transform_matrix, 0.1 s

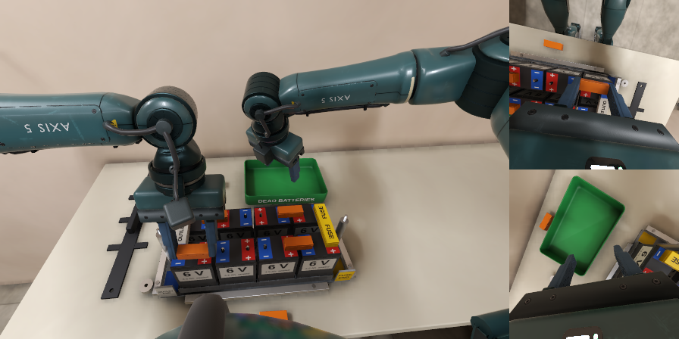R 495 -146 129, 20 -27 -94, -81 -58 0, 70. L 310 49 153, -24 4 -97, 12 99 1, 49. Base. Head -10 42. Camera 112 -15 485, 73 -13 -67, -17 -98 0
right matrix: 0.551 -0.811 0.196 0.495 -0.764 -0.585 -0.272 -0.146 0.335 0.000 -0.942 0.129; gripper: 0.070
left matrix: -0.963 0.122 -0.241 0.310 0.116 0.992 0.038 0.049 0.244 0.009 -0.970 0.153; gripper: 0.049
base: 0.000 0.000 0.000
head: -0.175 0.733

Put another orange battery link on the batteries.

right matrix: 0.733 -0.639 0.234 0.557 -0.610 -0.769 -0.189 -0.152 0.301 -0.005 -0.954 0.107
left matrix: -0.965 0.096 -0.243 0.326 0.093 0.995 0.023 0.023 0.244 0.000 -0.970 0.155; gripper: 0.039
